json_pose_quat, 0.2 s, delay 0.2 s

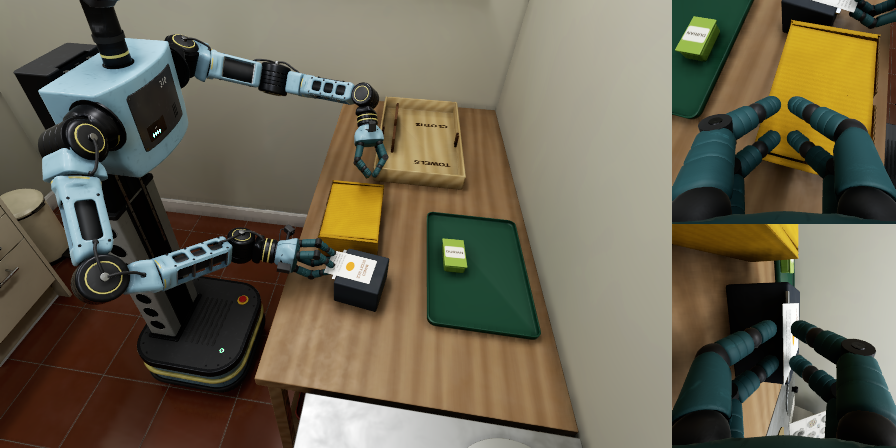R 580 -179 925, 97 11 -20, 21 -3 98, 11, tips 19 -14 131, 19 14 130, -19 13 130, -19 -13 130. L 649 119 996, 20 -68 -70, -97 -26 -3, 5, tips 19 11 131, 19 -11 131, -19 -11 131, -19 11 131. Base. Camera 708 -824 1679, -12 72 -69, 98 17 0
{"right": {"position": [0.580, -0.179, 0.925], "rotation": [0.407, 0.532, 0.564, 0.483], "gripper": 0.011, "thumb": [0.019, -0.014, 0.131], "index": [0.019, 0.014, 0.130], "middle": [-0.019, 0.013, 0.130], "ring": [-0.019, -0.013, 0.130]}, "left": {"position": [0.649, 0.119, 0.996], "rotation": [0.225, 0.729, -0.565, 0.315], "gripper": 0.005, "thumb": [0.019, 0.011, 0.131], "index": [0.019, -0.011, 0.131], "middle": [-0.019, -0.011, 0.131], "ring": [-0.019, 0.011, 0.131]}, "base": [0.000, 0.000, 0.000]}

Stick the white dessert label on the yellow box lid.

{"right": {"position": [0.582, -0.179, 0.926], "rotation": [0.408, 0.531, 0.564, 0.484], "gripper": 0.004, "thumb": [0.019, -0.009, 0.131], "index": [0.019, 0.010, 0.131], "middle": [-0.019, 0.011, 0.132], "ring": [-0.019, -0.010, 0.131]}}
